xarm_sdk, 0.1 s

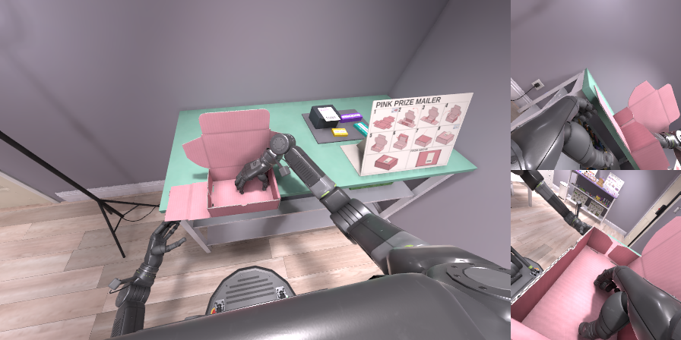R 430 -67 817, -14 2 -99, 3 100 2, 72, tips 17 2 124, 21 89 126, 5 89 124, -12 91 121, -28 92 108. L 335 222 772, 37 -91 18, -93 -38 0, 75, tips 15 -2 125, 21 -92 126, 4 -92 125, -13 -92 122, -27 -91 109. Base. Head -10 50. Camera 77 -12 1390, 61 -11 -78, -17 -98 1
right.set_servo_cartesian([429.7, -66.6, 817.1, 179.0, -7.9, 178.7])
right.set_gripper_position(636)
right.move_thumb(16.7, 2.0, 124.1)
right.move_index(21.0, 89.0, 125.6)
right.move_middle(5.0, 88.7, 123.9)
right.move_ring(-12.3, 90.9, 121.4)
right.move_little(-28.0, 92.1, 108.2)
left.set_servo_cartesian([334.9, 222.3, 772.0, -0.7, -79.7, 113.0])
left.set_gripper_position(667)
left.move_thumb(15.0, -1.5, 124.8)
left.move_index(20.9, -91.8, 125.6)
left.move_middle(4.1, -91.9, 125.5)
left.move_ring(-12.6, -92.0, 121.8)
left.move_little(-26.8, -90.6, 108.6)
base.move(0.0, 0.0, 0.0)
head.move(-10.0, 50.0)

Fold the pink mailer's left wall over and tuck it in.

right.set_servo_cartesian([426.9, -69.1, 803.1, 179.5, -8.9, 178.6])
right.set_gripper_position(613)
right.move_thumb(14.6, 4.9, 124.4)
right.move_index(21.0, 89.2, 125.6)
right.move_middle(4.4, 88.7, 124.9)
right.move_ring(-12.4, 91.0, 121.4)
right.move_little(-27.9, 92.1, 108.3)
left.set_servo_cartesian([335.7, 222.9, 784.0, -14.0, -81.8, 126.1])
left.set_gripper_position(663)
left.move_thumb(15.0, -3.0, 124.8)
left.move_index(20.9, -90.9, 125.6)
left.move_middle(4.1, -90.9, 125.5)
left.move_ring(-12.6, -92.2, 121.8)
left.move_little(-27.9, -93.0, 107.9)
base.move(0.1, 0.1, 0.0)
